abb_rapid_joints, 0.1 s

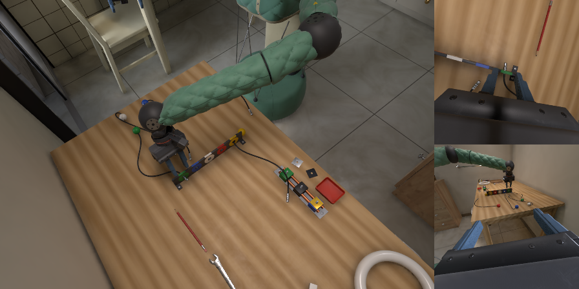R joints 33 68 -28 123 -53 36 -59, 680 -247 948, 35 93 -15, 93 -32 18, 110. L joints 105 41 -117 73 -97 83 121, 972 462 826, 10 39 -92, 99 -1 10, 36. Torso joints 477. Camera 1079 893 1642, -27 -43 -86, -74 66 -10
T_ROB_R: MoveAbsJ [33.0,67.8,-28.0,122.6,-52.6,36.2,-59.1], vmax, fine, tool0;
T_ROB_R: g_MoveTo 110.0;
T_ROB_L: MoveAbsJ [105.2,41.0,-117.3,72.5,-96.8,83.0,121.5], vmax, fine, tool0;
T_ROB_L: g_MoveTo 35.6;
Set_torso [476.8];

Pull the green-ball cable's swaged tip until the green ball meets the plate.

T_ROB_L: MoveAbsJ [104.1,45.2,-113.4,73.9,-93.0,77.6,116.8], vmax, fine, tool0;
